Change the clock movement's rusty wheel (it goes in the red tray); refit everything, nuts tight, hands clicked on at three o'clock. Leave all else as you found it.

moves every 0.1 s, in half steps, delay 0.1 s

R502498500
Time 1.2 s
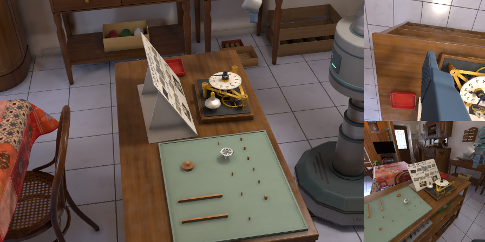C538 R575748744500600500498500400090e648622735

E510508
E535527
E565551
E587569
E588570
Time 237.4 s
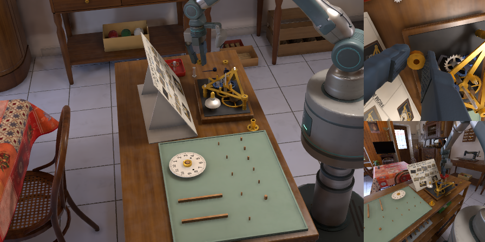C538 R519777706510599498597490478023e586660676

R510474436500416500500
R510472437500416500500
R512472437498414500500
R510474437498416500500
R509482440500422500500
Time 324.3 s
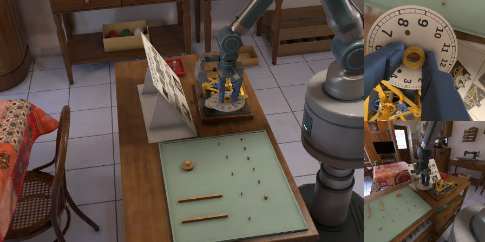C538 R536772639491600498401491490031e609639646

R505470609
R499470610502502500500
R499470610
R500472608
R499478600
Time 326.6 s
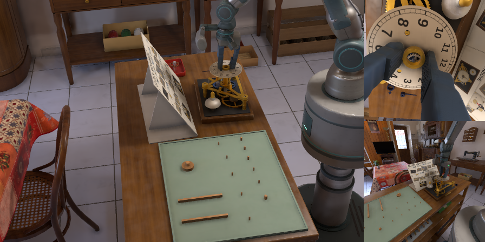C538 R537768682493600499401493492031e609640661

R496530500501498486500
R498524500501500486500
R502518500503500490500
R502512498
R502508498500500498500
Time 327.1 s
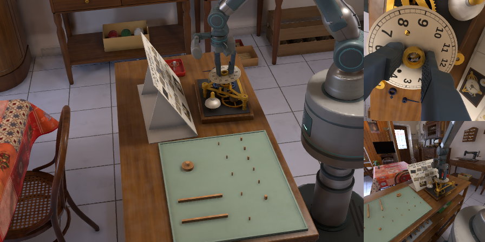C538 R536775682503600501400503491031e600645663

R502504498
R504502498
R508500499
R510498499
R508498501
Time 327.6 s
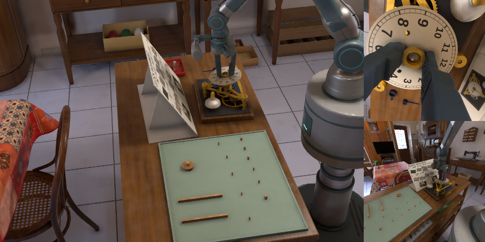C538 R537777682504600500400504492031e600645663

R506496500500500502500
R504498498500500504500
R504498498499500508500
R502498498499500512500
R500498498499500512500
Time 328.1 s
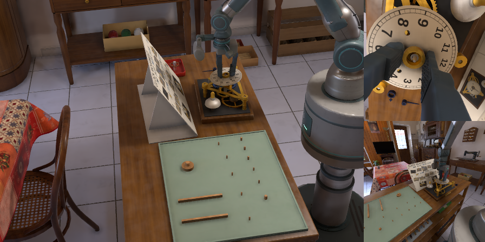C538 R537777682497600500400497492031e602644663

R498500500499500512500
R498498500499500508500
hold
hold
hold
R502506498
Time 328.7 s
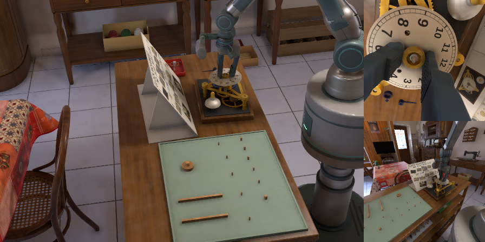C538 R536777682492600499401492491031e604643663

R502514498
R502520498
R502516498
R502508498
hold
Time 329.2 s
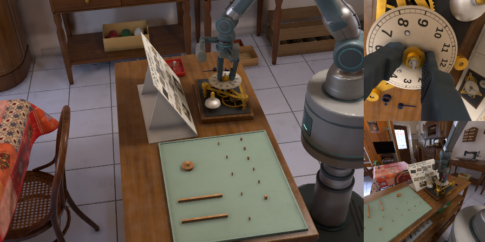C538 R536782682492600499401492491031e601645664

R502498498
hold
R502500498500500500510
R502500498500500500509
hold
hold
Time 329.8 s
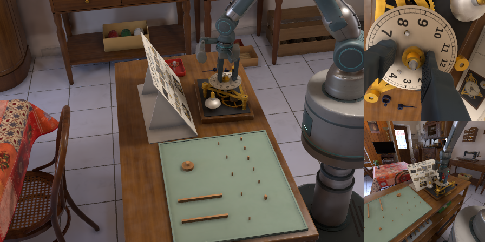C538 R536782682492600499401492491040e601645664

R502496498
R498482498
R496462500
R498442502
R503434508
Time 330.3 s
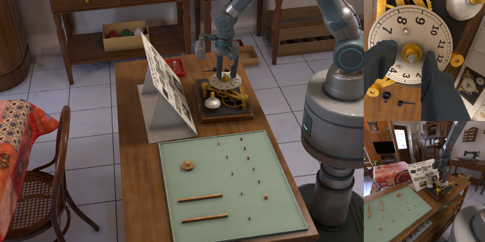C538 R536775683492600499401492491040e605643663

R507460541
R510494577500500500497
R510520599
R512524599500500502500
R514526598
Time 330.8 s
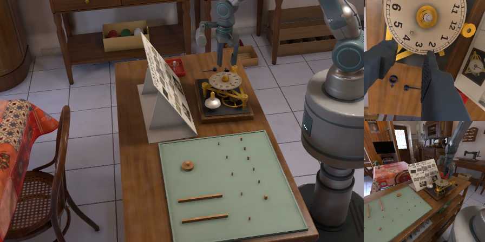C538 R537773702491600498401491491037e606644671

R514526598
R513526600
R512526599
R512526597502500502500
R512530591
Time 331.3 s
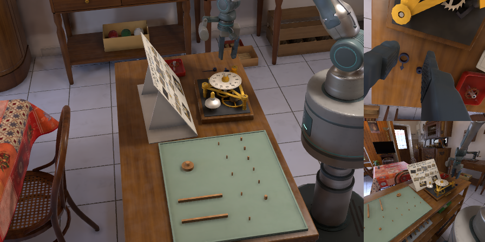C538 R540781728490600498401490491037e602652687

R510544565
R505558537
R503554512
R502540502
R502518496
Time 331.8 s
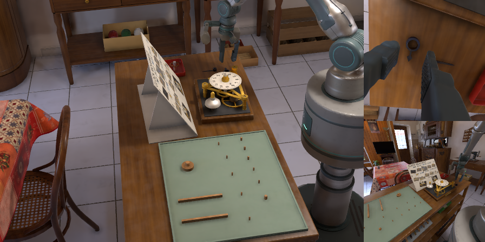C538 R541794738490599498401490491037e598661696

R502504496
hold
hold
R500512498
R500530498
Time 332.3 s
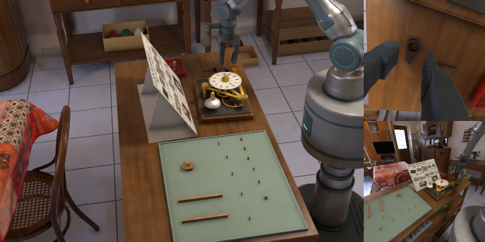C538 R541795738490599499401490491037e598661696

R502546500500502500500
R502548500
R502542498
R502530498
R506516498
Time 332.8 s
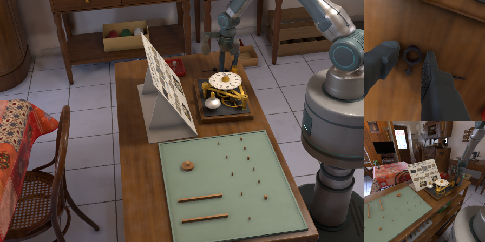C538 R541807738490600499401490492037e593668700

hold
hold
R504498498
R502498498500500500463
hold
hold
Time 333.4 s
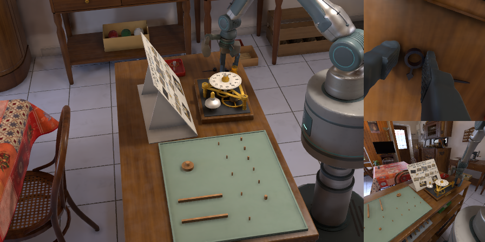C538 R542808739490600499401490492027e593669701

R502496498
hold
hold
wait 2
R502476498
R502452498
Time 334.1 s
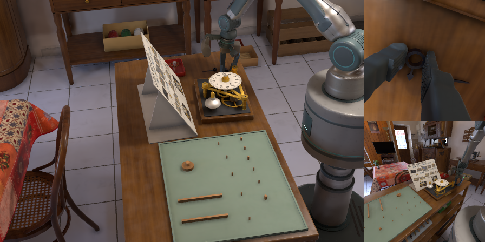C538 R542808739490600499401490492026e593669701

R502426496
R501412490
R498408470
R496414446500500500500
R494428421
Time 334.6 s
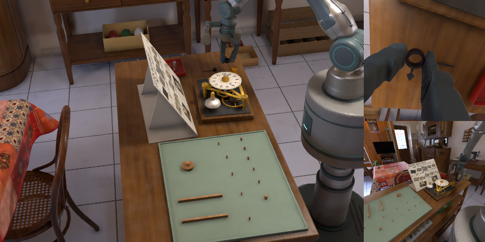C538 R542788734490599499401490492026e601655690

R493440407
R493448401
R493448401
R493448401
R491448403
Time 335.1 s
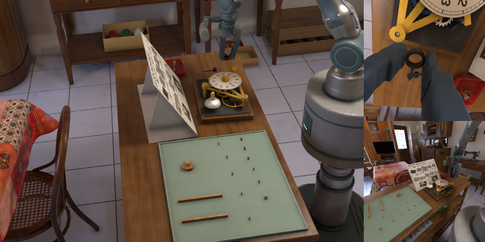C538 R540773710490599500401490492026e608643673

R491450403498498500500
R493452403
R493460411
R496474425
R498502456
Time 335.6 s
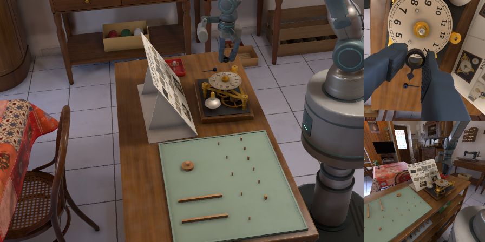C538 R538762688490599500401490491026e614638662

R499524484
R500522500
hold
hold
hold
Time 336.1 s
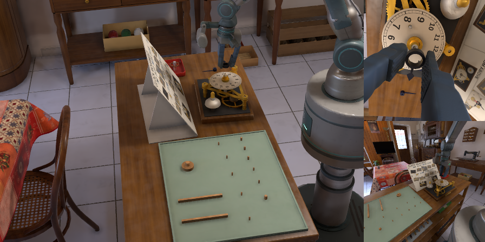C538 R537765682490599499401490492026e612639661

R500518498502500494500
R500540500503500488500
R498548500501500486500
R498540500501500488500
R502528500501500490500
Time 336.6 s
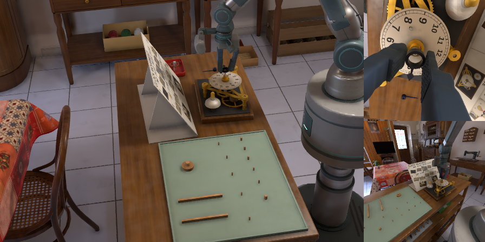C538 R537772682497600500400497491026e605642662

R502516498
R502510498
R504506498
hold
R508502499
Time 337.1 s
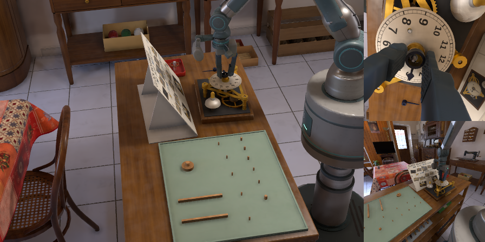C538 R537777682501600500400501491026e601645663

R510502499
R512502501
hold
R506498501500500502500
R506500499499500508500
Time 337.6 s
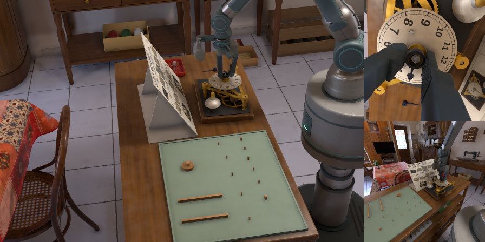C538 R537777682501600500400501491026e601645663

R504502498499500512500
R502502498499500512500
R500502500499500512500
hold
hold
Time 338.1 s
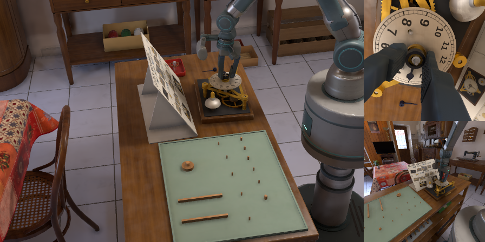C538 R537778682490599499401490491026e604643663

hold
R502502498
R502506498
hold
hold
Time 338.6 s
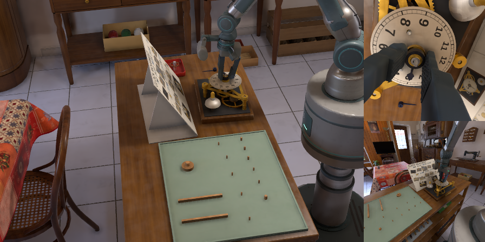C538 R537779682490599499401490491026e604643664

hold
R502506498
R502510498
R502516498
R502522498
R504524500
R504526500
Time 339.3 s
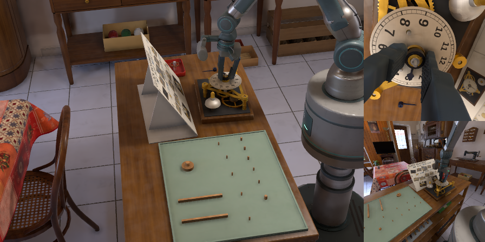C538 R537779682490599499401490491026e603644664

hold
hold
R504516500500500502500
R504508498
R504500498
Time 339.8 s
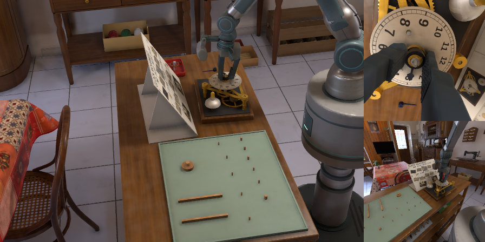C538 R537780682490600499401490492026e603644664

R504492500
hold
hold
R502494498
R502498498500500502511
hold
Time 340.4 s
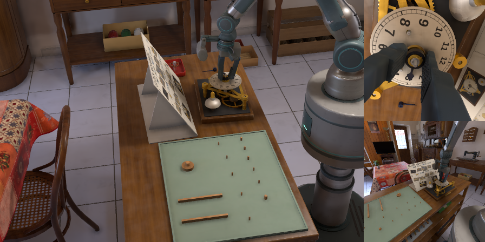C538 R537780682490600499401490492027e603644664

hold
hold
R502496498
R500480498
R498462502500498500500
R496452520500484500500
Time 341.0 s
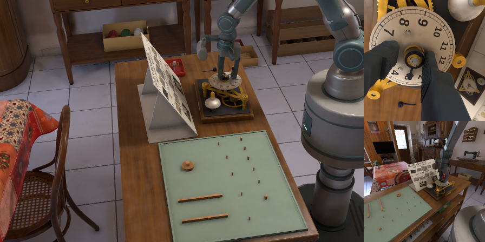C538 R537777682490599499401490492037e606642663

R496462544500466500500
R494490574500444500500
R495520593500428500491
R497534604500420500500
R496534606500418500500
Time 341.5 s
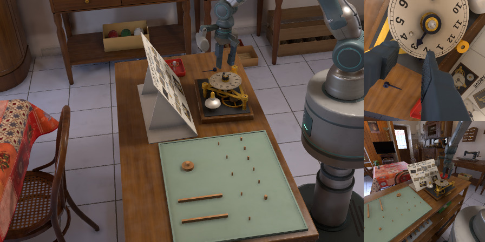C538 R535775699491599494415490449037e602647674

R498534604502418501500
R498534603501418501500
R498534602501418502500
R497534602503420501500
R498536592503428501500
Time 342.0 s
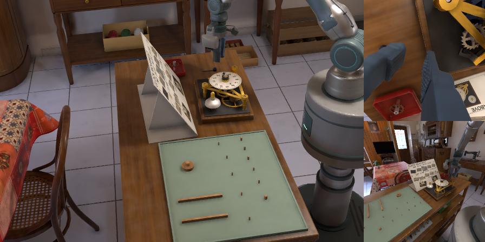C538 R534783725496599489466489407028e596658689

R499538576502440500500
R499538542502464500500
R500536514
R500520498
R502506496
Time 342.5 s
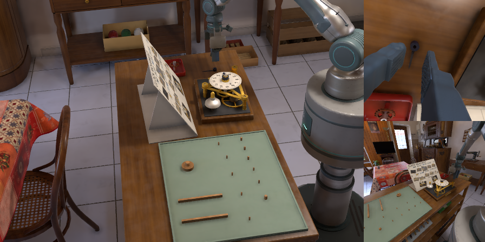C538 R533795741501599489509489401028e590671700

hold
hold
R500512500
R500530500500498500500
R500544500
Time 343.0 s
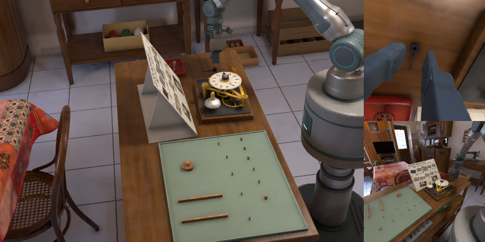C538 R533796741501599490508490401028e590672701

R500548498500498500500
R500540498
R500530498
R502516502
R502504502
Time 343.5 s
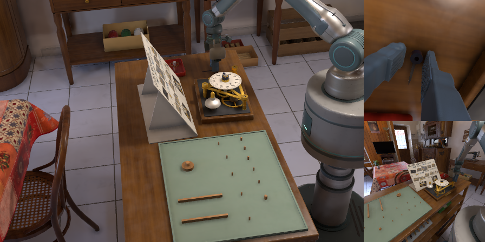C538 R533808741502599489510489401028e586679703

R502496502
hold
R502496498502500502472
hold
R502496498500498500500
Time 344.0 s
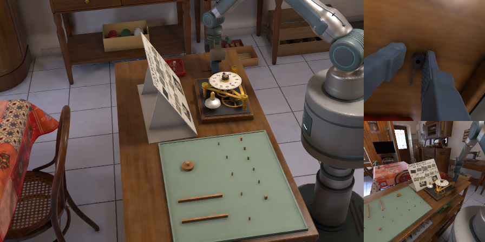C538 R533808742501599490510490401028e586679704

hold
R500498500500500500500
hold
R502498498
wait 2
R502478496
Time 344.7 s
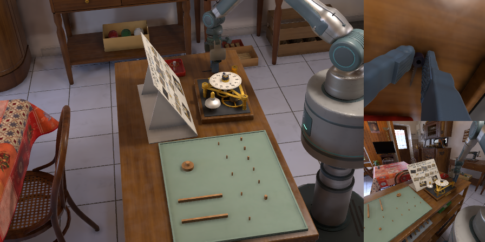C538 R533808742501599490510490401016e586679704

R503456488
R506440464
R511440435
R512436419
R513432413
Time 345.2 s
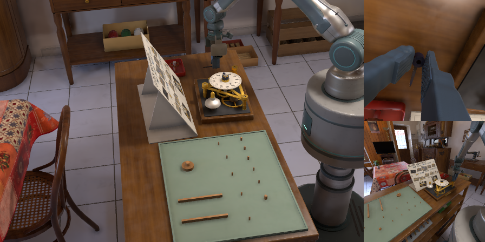C538 R534797733501600490510490401016e590666695

R513430411
R513430411
R513432411
R513432413498502500500
R513432411
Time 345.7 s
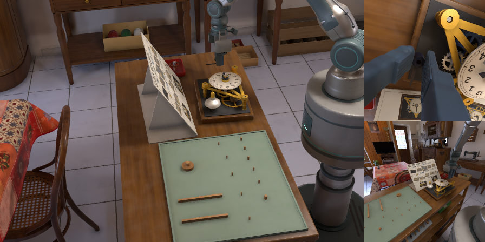C538 R537781712501600490510490401016e597653681

R515430411
R514430411
R512434413
R511444419
R510460433
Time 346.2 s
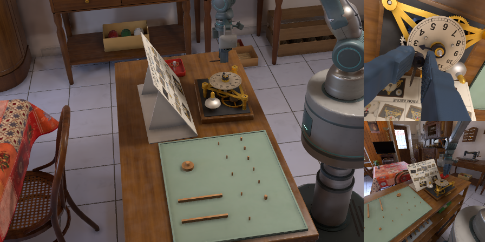C538 R540762687500600490509490401016e611639664

R506494460
R501522486
R500522498
R502506500
hold
